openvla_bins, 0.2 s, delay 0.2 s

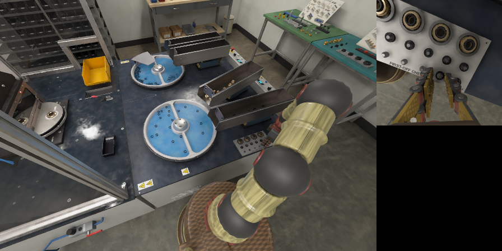R 525 119 998, 0 59 81, 71 -57 41, 22. Base. Camera 903, 0 -58 -81

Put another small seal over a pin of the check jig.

92 129 116 127 130 130 52 128 128 128
